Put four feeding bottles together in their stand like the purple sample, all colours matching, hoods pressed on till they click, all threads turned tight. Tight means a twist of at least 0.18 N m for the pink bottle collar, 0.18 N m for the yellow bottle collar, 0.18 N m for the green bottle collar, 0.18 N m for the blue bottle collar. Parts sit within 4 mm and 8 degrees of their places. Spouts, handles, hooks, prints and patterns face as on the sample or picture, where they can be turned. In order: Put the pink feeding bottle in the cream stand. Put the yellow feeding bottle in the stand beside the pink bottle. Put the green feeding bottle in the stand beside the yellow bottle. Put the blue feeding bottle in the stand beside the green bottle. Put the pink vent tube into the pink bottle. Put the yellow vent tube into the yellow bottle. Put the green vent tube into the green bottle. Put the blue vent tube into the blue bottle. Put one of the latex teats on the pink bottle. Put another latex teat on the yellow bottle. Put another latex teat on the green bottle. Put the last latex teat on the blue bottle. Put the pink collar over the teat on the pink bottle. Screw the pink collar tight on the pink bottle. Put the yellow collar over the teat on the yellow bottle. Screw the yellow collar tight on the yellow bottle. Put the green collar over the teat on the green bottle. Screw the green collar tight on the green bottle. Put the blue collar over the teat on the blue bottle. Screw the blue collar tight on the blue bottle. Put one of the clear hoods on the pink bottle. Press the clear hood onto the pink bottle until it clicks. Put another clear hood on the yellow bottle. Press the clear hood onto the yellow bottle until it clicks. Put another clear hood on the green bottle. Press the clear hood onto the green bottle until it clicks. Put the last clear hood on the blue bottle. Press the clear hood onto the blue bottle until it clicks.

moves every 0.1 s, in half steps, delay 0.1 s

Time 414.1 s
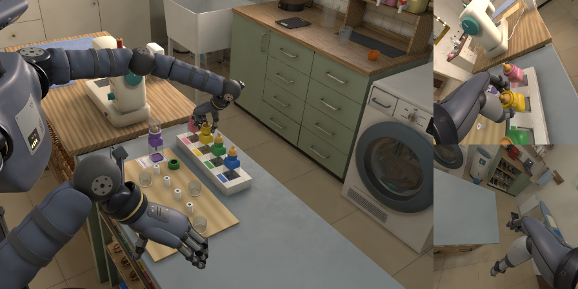C535 R482649377500600500600500506096t515488623i521606624m504606625r487607622l472604602e403641333 L497707578500600500583500444039t515482624i524428625m506428625r490457556l478459551e442637566

L501504502500578500500
L502504499500594500500t503465489i498520495
L502504499500600500500t502469491i497518496r500500499
L502504499498604501500t502474493i498515497m500514496l500500499e448472559
L502504499498604501500t501480495i498511498m500511497
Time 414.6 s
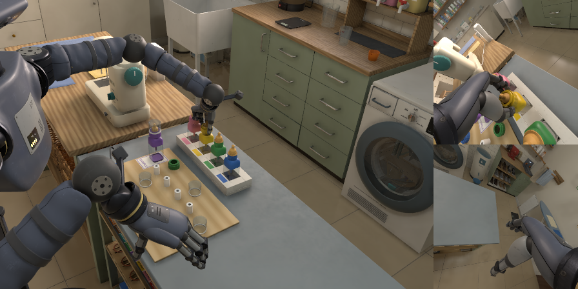C535 R482649377500600500600500506096t515488623i521606624m504606625r487607622l472604602e402640333 L498707578500600500524500403037t515480624i525428625m506428625r490457557l478458551e433630579

L500506500500602500500t501485497i499508498m500508498
Re499500498 L499506498500602500500t501489499i499507499m500506499e432488553
L499506498500604500500t501491499i499506499
L499504498500604500500t501487498i499507499m500507498
L499506498498600501500t501481496i498509498m500509497e440494532
